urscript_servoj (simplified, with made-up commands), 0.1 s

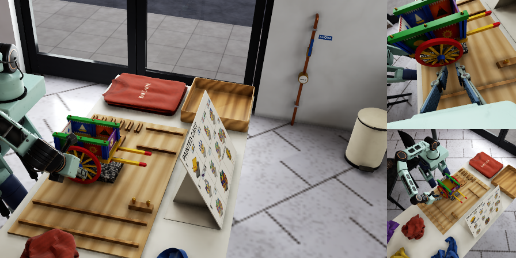R joints -98 -71 -118 76 -24 83 -114, 426 -273 118, 2 65 -76, 100 -2 1, 26. Torso joints 364. Base. Camera 945 -1278 1070, -12 81 -57, 98 20 7
servoj([-1.7099, -1.2428, -2.0551, 1.3346, -0.4199, 1.4445, -1.9898])
rq_move(208)
set_torso([0.364])
set_base([0.000, 0.000, 0.0000])

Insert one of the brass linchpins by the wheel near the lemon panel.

servoj([-1.8591, -1.1781, -2.0958, 1.2931, -0.5149, 1.3521, -1.8992])
rq_move(212)
set_base([0.000, 0.000, 0.0001])
